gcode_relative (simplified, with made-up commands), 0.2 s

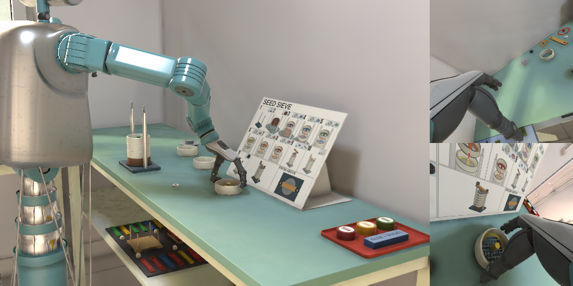R 463 -417 799, -1 0 -100, 25 -97 0, 96, tips 15 -11 123, 24 104 125, 6 105 125. L 410 400 1099, 0 0 -100, -100 0 0, 96, tips 15 12 123, 24 -106 124, 7 -106 125. Base. Camera -677 -1533 1273, 68 70 -21, 72 -69 0

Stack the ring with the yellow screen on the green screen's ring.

T1 G91 G1 X0.6 Y-0.1 Z-7.5
